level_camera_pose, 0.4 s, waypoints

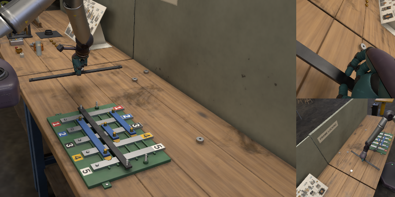R -311 633 1480, 0 100 0, -39 -1 92, 9, tips 18 30 107, 18 62 109, 7 45 63, -10 43 56, -22 42 50. Base. Camera 702, 2 45 89, 100 -5 0
R422658620500600500461499592009t500500500i500500500m500500500r500500500l500500500 B500500500

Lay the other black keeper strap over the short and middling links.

R445657581500600501510499599000t501518490i503483489
